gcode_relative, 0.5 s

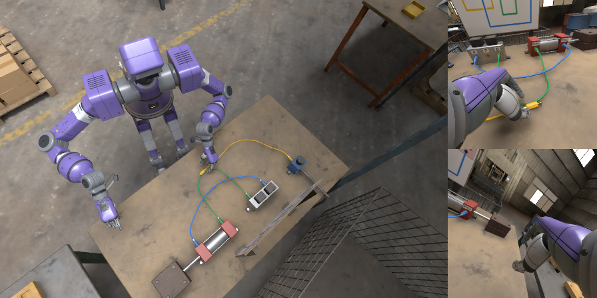R 531 -339 183, 41 0 -91, 91 0 41, 29, tips 15 17 124, 15 77 125, 6 44 74, -10 41 66. L 408 128 43, 17 -44 -88, -93 -37 0, 16, tips 15 -25 124, 15 -68 126, 6 -43 74, -10 -40 66. Base. Camera 847 -67 1404, -33 23 -92, 43 90 6

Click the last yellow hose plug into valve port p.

T1 G91 G1 X0.0 Y0.0 Z0.0 A0.0 B0.0 C0.0 S28.8
T2 G91 G1 X2.1 Y-9.3 Z-12.5 A0.0 B-0.4 C1.3 S0.2
T2 M100 (thumb) 1.5 -13.9 -3.7
T2 M100 (index) 2.1 13.9 -4.5
T2 M100 (middle) 0.1 0.0 -1.2
T2 M100 (ring) 0.1 0.7 -0.3
